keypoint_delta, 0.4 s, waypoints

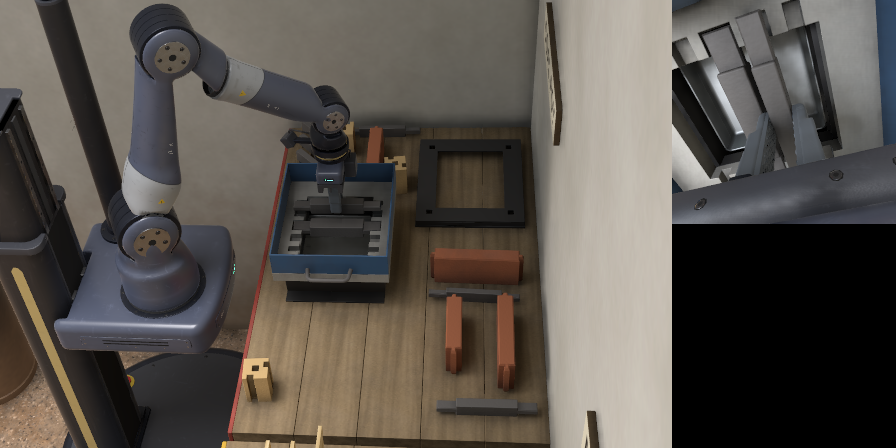R -106 1340 1443, 0 100 0, 9 0 100, 18. Base. Camera 1465, -6 69 72, 100 8 0

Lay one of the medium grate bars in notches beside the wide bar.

R500510500502499519499499483 B500500500
